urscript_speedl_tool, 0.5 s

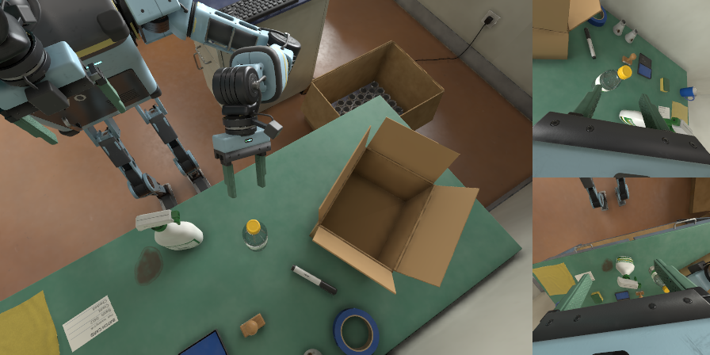R -311 394 263, 0 100 0, 86 0 51, 110. L -47 563 205, 6 69 -72, -79 -41 -46, 66. Camera 821, -1 93 37, 100 1 0

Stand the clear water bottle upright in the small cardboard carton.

speedl(in_tool([0.000, 0.000, 0.000, 0.00, 0.00, 0.00]), a=5) # right
rq_move(0) # right
speedl(in_tool([0.026, 0.025, 0.045, 0.45, 0.09, 0.58]), a=5) # left
rq_move(103) # left
